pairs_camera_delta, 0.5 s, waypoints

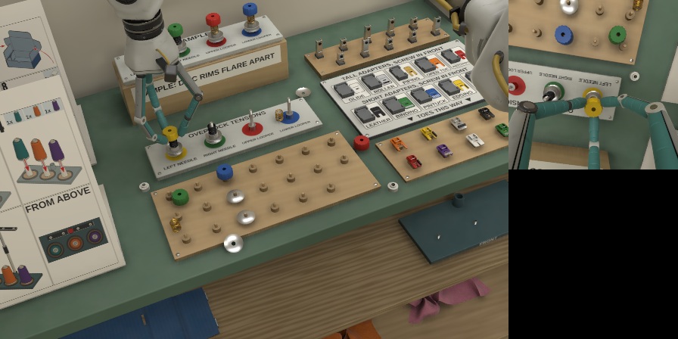R -147 -66 1054, 9 71 70, -100 6 6, 22, tips 0 -17 199, 16 9 199, -13 9 199. Base. Camera 732, -9 -71 -70

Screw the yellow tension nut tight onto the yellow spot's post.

position x=+0 y=+0 z=-1 rotation rx=-3.1 ry=-23.3 rz=-23.2 grip=+5 thumb thumb_x=+0 thumb_y=-3 thumb_z=+0 index index_x=+2 index_y=+1 index_z=+0 middle middle_x=-3 middle_y=+1 middle_z=+0 | base forward=+0 left=+0 turn_left=+0.0
